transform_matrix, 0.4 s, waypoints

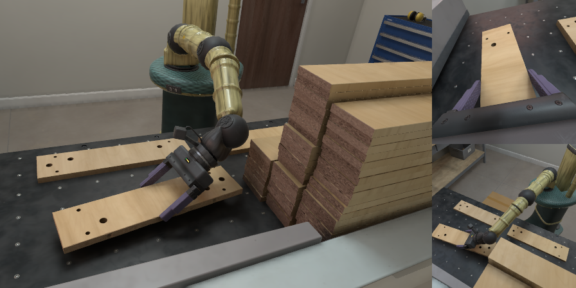R 760 269 908, 62 -50 -60, -61 -79 2, 99. Camera 1278 543 1402, -83 -24 -51, -34 93 10
matrix: 0.483 -0.615 0.624 0.760 -0.355 -0.789 -0.502 0.269 0.801 0.021 -0.599 0.908; gripper: 0.099

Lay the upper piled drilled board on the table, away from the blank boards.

matrix: 0.459 -0.648 0.608 0.764 -0.378 -0.761 -0.527 0.272 0.804 0.013 -0.595 0.880; gripper: 0.089
